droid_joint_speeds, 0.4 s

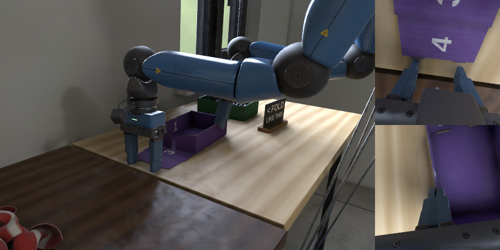R joints -15 0 99 26 -88 114, 439 -16 767, 6 47 -88, 99 -12 0, 1. L joints 2 16 78 -2 -95 -102, 531 237 734, -3 3 -100, -98 17 3, 60. Torso joints 645. Base. Camera 155 820 1061, 39 -86 -32, -90 -43 3

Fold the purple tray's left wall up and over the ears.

[0.00, 0.00, 0.01, 0.00, 0.00, 0.00, 1.00, -0.01, -0.16, 0.25, 0.05, 0.13, 0.03, 0.36, 0.000, 0.000, 0.000, 0.000]
